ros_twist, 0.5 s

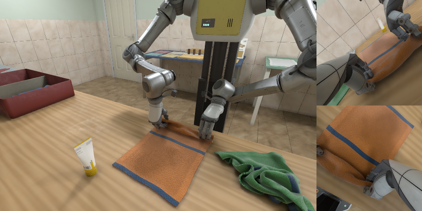R 442 -120 39, -73 5 -68, 68 -5 -74, 7, tips 16 38 134, 24 61 135, 6 62 135, -11 56 131. L 429 75 21, 19 -1 -98, -98 7 -19, 17, tips 16 -35 135, 25 -69 136, 7 -68 136, -11 -68 131. Base. Camera 1045 192 473, -77 -45 -45, -50 86 -1

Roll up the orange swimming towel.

right_twist: {linear: {x: 0.000, y: 0.000, z: 0.000}, angular: {x: 0.00, y: 0.00, z: 0.00}}
right_gripper: {position: 0.006}
right_thumb: {thumb_x: 0.000, thumb_y: 0.000, thumb_z: 0.000}
right_index: {index_x: 0.000, index_y: 0.000, index_z: 0.000}
right_middle: {middle_x: 0.000, middle_y: 0.000, middle_z: 0.000}
right_ring: {ring_x: 0.000, ring_y: 0.000, ring_z: 0.000}
left_twist: {linear: {x: 0.013, y: -0.001, z: 0.000}, angular: {x: 0.00, y: -0.09, z: 0.00}}
left_gripper: {position: 0.000}
left_thumb: {thumb_x: 0.001, thumb_y: -0.009, thumb_z: -0.001}
left_index: {index_x: 0.000, index_y: 0.018, index_z: -0.001}
left_middle: {middle_x: 0.000, middle_y: 0.017, middle_z: -0.001}
left_ring: {ring_x: 0.000, ring_y: 0.016, ring_z: 0.000}
cmd_vel: {linear: {x: 0.000, y: 0.000}, angular: {z: 0.000}}
